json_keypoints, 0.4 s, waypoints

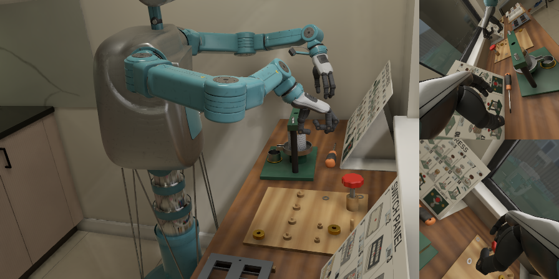R 519 -180 193, 3 0 -100, 99 -13 3, 23, tips 16 20 107, 16 72 108, 6 43 74. L 587 190 202, 0 0 -100, -33 94 0, 58, tips 15 -10 125, 24 -83 125, 7 -83 126. Base. Camera 380 -1303 680, -14 91 -39, 99 10 -12
{"right": {"points": [514.8, -179.2, 313.1, 497.7, -176.9, 192.4, 539.8, -182.6, 193.8], "thumb": [16.1, 20.3, 106.8], "index": [16.5, 72.2, 108.5], "middle": [6.5, 43.3, 74.0]}, "left": {"points": [586.8, 190.2, 322.3, 573.8, 226.7, 202.2, 599.6, 153.5, 202.3], "thumb": [15.4, -10.2, 124.6], "index": [23.8, -82.7, 125.2], "middle": [6.6, -82.9, 125.6]}, "base": [0.0, 0.0, 0.000]}

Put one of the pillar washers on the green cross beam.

{"right": {"points": [528.7, -228.0, 233.4, 516.1, -226.7, 113.2, 546.0, -229.7, 113.8], "thumb": [17.3, 31.5, 103.7], "index": [18.8, 59.6, 104.3], "middle": [6.5, 43.3, 71.9]}, "left": {"points": [586.7, 190.5, 322.6, 573.6, 227.2, 202.6, 599.5, 153.5, 202.6], "thumb": [15.2, -9.9, 124.6], "index": [23.7, -82.3, 125.2], "middle": [6.5, -83.1, 125.7]}, "base": [-0.2, -0.2, 0.000]}
